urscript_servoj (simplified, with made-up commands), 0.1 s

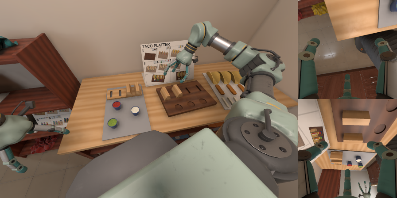R joints 81 73 -70 92 -108 110 26, 463 -418 175, 8 37 -92, -76 63 18, 110, tips 0 -63 146, 54 32 146, -54 32 147. L joints 100 58 -90 128 -118 114 -57, 380 260 169, 0 0 -100, 0 -100 0, 142, tips 0 82 147, 71 -41 147, -71 -41 147. Torso joints 374. Base. Head -29 50. Camera 91 -38 554, 56 -31 -77, -48 -88 0
right: servoj([1.4221, 1.2821, -1.2202, 1.6001, -1.8896, 1.9124, 0.4473])
right: rq_move(58)
right: set_thumb([0.000, -0.063, 0.146])
right: set_index([0.054, 0.032, 0.146])
right: set_middle([-0.054, 0.032, 0.147])
left: servoj([1.7456, 1.0169, -1.5769, 2.2359, -2.0682, 1.9890, -1.0013])
left: rq_move(0)
left: set_thumb([0.000, 0.082, 0.147])
left: set_index([0.071, -0.041, 0.147])
left: set_middle([-0.071, -0.041, 0.147])
set_torso([0.374])
set_base([0.000, 0.000, 0.0000])
set_head([-0.5021, 0.8782])

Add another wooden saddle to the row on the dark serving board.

right: servoj([1.4931, 1.1138, -1.2354, 1.4302, -1.9583, 1.9736, 0.4432])
right: rq_move(59)
right: set_index([0.054, 0.032, 0.147])
set_base([0.000, 0.000, -0.0001])
